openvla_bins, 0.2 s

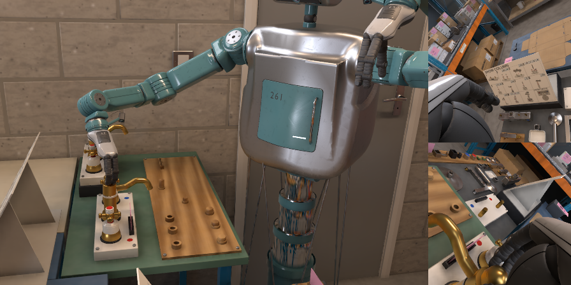R -300 101 1293, -3 94 34, 43 32 -84, 21, tips 16 28 124, 22 64 125, 4 65 125. L 311 -131 883, -3 94 34, 61 -25 75, 96, tips 15 12 123, 21 -106 124, 4 -106 125. Base. Camera 696, 3 -94 -34

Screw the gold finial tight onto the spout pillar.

128 128 128 126 200 154 16 128 128 128 128 128 128 128 128 128 128 128 128 128 128 128 255 128 128 128 128 128 128 128 128 128 128 128 128
